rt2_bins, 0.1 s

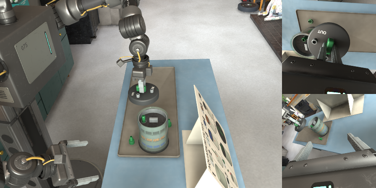R 447 -322 239, 57 66 -49, 55 -75 -37, 110. L 521 96 228, 0 0 -100, 1 100 0, 16. Camera 779 -793 901, -23 76 -60, 97 24 -6

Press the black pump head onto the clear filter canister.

0 128 128 128 128 128 128 0 131 124 128 128 128 165 254
